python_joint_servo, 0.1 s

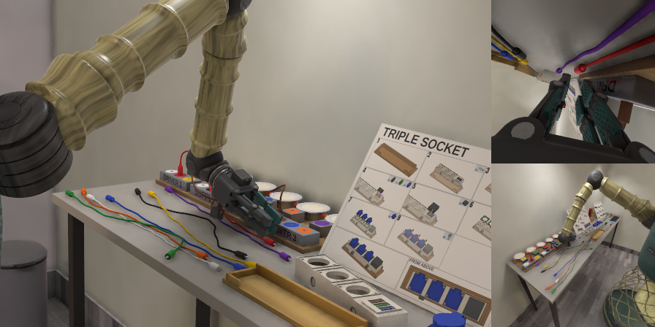R joints 122 17 14 100 -72 -93 -15, 656 -425 890, -40 -82 -40, 90 -44 0, 21. Torso joints 603. Camera -924 -935 1422, 91 33 -24, 35 -94 4
arm.servo_j([2.125, 0.289, 0.248, 1.745, -1.255, -1.624, -0.257])
arm.gripper.move(0.021)
torso.move(0.603)

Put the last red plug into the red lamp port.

arm.servo_j([2.110, 0.287, 0.244, 1.742, -1.257, -1.614, -0.249])
arm.gripper.move(0.018)
